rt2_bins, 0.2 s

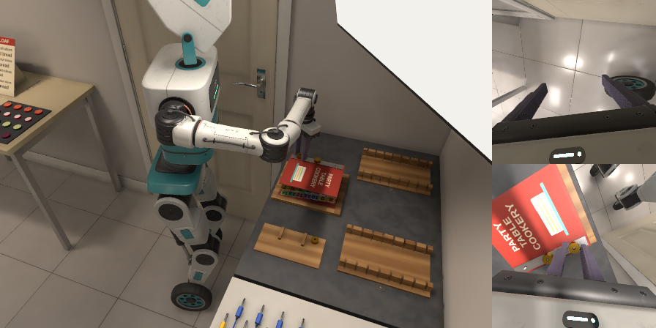R 464 6 918, 0 0 -100, -65 76 0, 31. L -180 325 394, -34 0 -94, 94 3 -34, 128. Base. Camera 359 -1116 1860, -7 74 -67, 100 8 -2

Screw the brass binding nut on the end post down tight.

0 128 128 128 129 128 177 255 128 128 128 128 128 128 0 128 128 128
